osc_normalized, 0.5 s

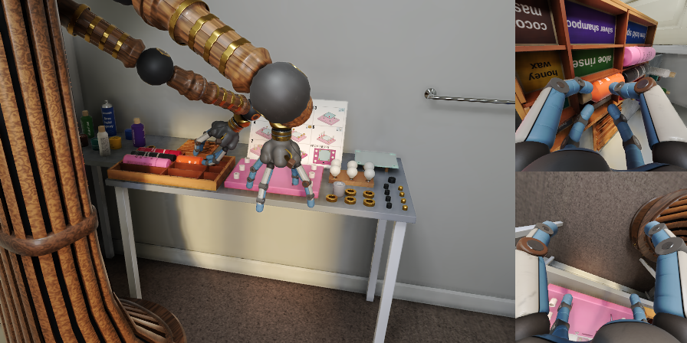R 410 -458 95, 0 0 -100, 0 100 0, 195, tips 0 -110 179, 109 0 179, 0 109 179, -109 0 179. L 576 -8 69, -25 66 -71, -84 22 50, 48, tips 0 34 179, 34 0 178, 0 -34 179, -32 -1 178. Base. Camera -559 -1001 653, 77 50 -40, 55 -84 2

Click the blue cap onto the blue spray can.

[0.000, 0.000, 0.000, 0.000, 0.000, 0.000, -1.00, 0.000, 0.000, 0.000, 0.000, 0.000, 0.000, 0.000, 0.000, 0.000, 0.000, 0.000, 0.000, -0.005, 0.017, 0.014, 0.000, 0.000, 0.000, 0.51, 0.000, 0.000, 0.000, 0.000, 0.000, 0.000, 0.000, 0.000, 0.000, 0.000, 0.000, 0.000, 0.000, 0.000, 0.000]
